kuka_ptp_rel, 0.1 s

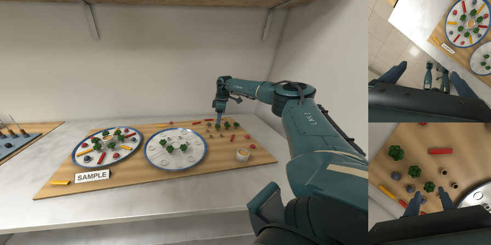R joints 110 57 -120 53 -74 87 -47, 517 -540 85, -1 0 -100, -63 77 0, 43. L joints 143 20 -130 55 -42 106 -157, 507 223 369, 0 0 -100, 0 -100 0, 110. Torso joints 337. Base. Head -32 31. Camera 106 -48 429, 73 -46 -51, -53 -85 0

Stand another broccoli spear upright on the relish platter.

R: PTP_REL {A1 -0.86, A2 0.11, A3 0.05, A4 0.09, A5 0.05, A6 -0.84, A7 0.00}
L: PTP_REL {A1 -0.04, A2 -0.06, A3 0.00, A4 -0.09, A5 0.00, A6 0.03, A7 -0.02}
